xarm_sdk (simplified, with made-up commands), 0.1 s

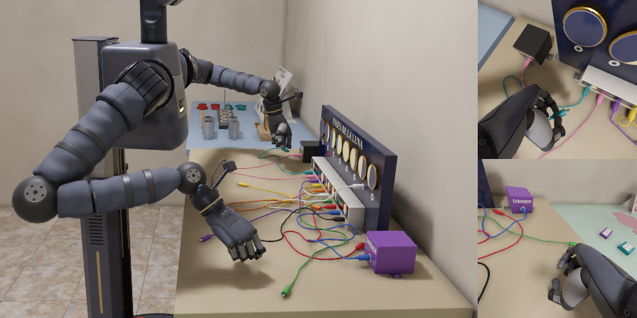R 335 -329 26, 22 26 -94, 77 -64 0, 10, tips 17 29 107, 18 65 107, 7 43 74, -10 40 66, -21 39 59. L 422 333 86, 1 -60 -80, -41 -73 55, 0, tips 18 -35 106, 18 -56 108, 7 -45 62, -10 -42 56, -22 -41 51. Base. Camera 375 -1307 558, -6 95 -30, 100 8 2
right.set_servo_cartesian([334.9, -329.1, 26.4, 179.9, -20.1, 50.0])
right.set_gripper_position(88)
right.move_thumb(17.2, 29.2, 106.6)
right.move_index(17.5, 64.8, 107.5)
right.move_middle(6.7, 43.5, 73.8)
right.move_ring(-9.7, 40.4, 66.2)
right.move_little(-21.0, 39.3, 59.1)
left.set_servo_cartesian([421.9, 333.0, 85.9, 145.6, -14.7, -19.5])
left.set_gripper_position(3)
left.move_thumb(17.9, -35.4, 105.9)
left.move_index(18.5, -56.4, 108.1)
left.move_middle(6.6, -45.1, 62.2)
left.move_ring(-9.7, -42.4, 56.0)
left.move_little(-21.9, -41.5, 50.9)
base.move(0.0, 0.0, 0.0)

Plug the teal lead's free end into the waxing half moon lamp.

right.set_servo_cartesian([335.1, -329.2, 26.2, 179.9, -20.1, 50.0])
right.set_gripper_position(85)
right.move_thumb(16.6, 29.3, 106.6)
right.move_index(17.6, 64.6, 107.4)
right.move_middle(6.6, 43.1, 73.5)
right.move_ring(-9.7, 40.4, 66.3)
right.move_little(-21.4, 39.3, 58.5)
left.set_servo_cartesian([442.6, 289.6, 92.3, 140.9, -13.2, -2.9])
left.set_gripper_position(0)
left.move_thumb(21.0, -58.2, 90.6)
left.move_index(24.6, -33.4, 89.2)
left.move_middle(6.6, -44.7, 63.0)
left.move_ring(-9.9, -42.2, 56.0)
left.move_little(-21.6, -41.5, 50.9)
base.move(0.1, 0.0, 0.0)
